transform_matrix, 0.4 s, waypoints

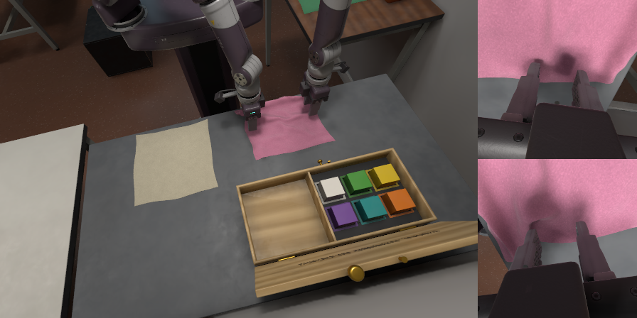R 340 109 812, -1 -2 -100, 100 0 -1, 42. L 336 321 810, -1 0 -100, -100 0 1, 40. Base. Camera 826 37 1475, -47 0 -88, 20 97 -10
right matrix: -0.003 1.000 -0.010 0.340 1.000 0.003 -0.016 0.109 -0.016 -0.010 -1.000 0.812; gripper: 0.042
left matrix: 0.000 -1.000 -0.007 0.336 -1.000 0.000 -0.001 0.321 0.001 0.007 -1.000 0.810; gripper: 0.040
base: 0.000 0.000 0.000

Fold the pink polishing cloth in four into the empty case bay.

right matrix: -0.003 1.000 -0.007 0.342 1.000 0.003 -0.006 0.109 -0.006 -0.007 -1.000 0.806
left matrix: 0.001 -1.000 -0.001 0.338 -1.000 -0.001 0.002 0.321 -0.002 0.001 -1.000 0.805; gripper: 0.043
